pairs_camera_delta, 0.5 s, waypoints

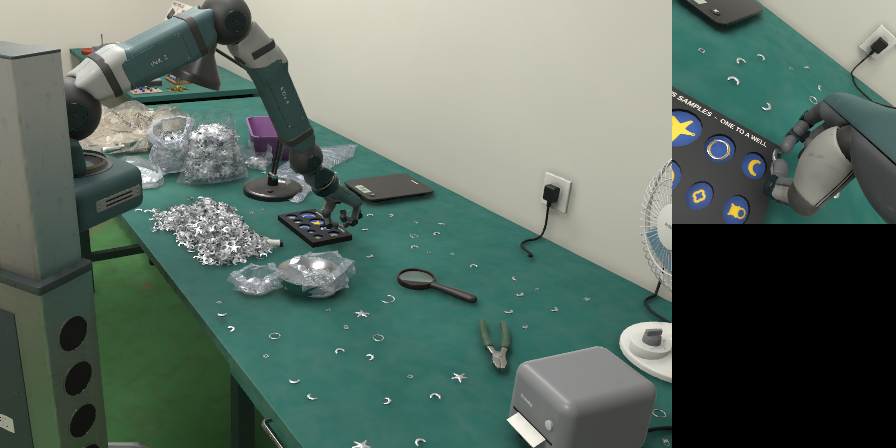R 13 14 1742, -10 87 49, 92 -10 37, 4, tips 18 32 106, 19 59 108, 6 44 66. Base. Camera 715, 5 -92 -39

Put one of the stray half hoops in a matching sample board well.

position x=-15 y=+1 z=+10 rotation rx=+2.0 ry=+1.0 rz=+2.2 grip=-4 thumb thumb_x=+1 thumb_y=+2 thumb_z=-2 index index_x=+1 index_y=-4 index_z=-2 middle middle_x=+0 middle_y=+0 middle_z=+0 | base forward=+0 left=+0 turn_left=+0.0
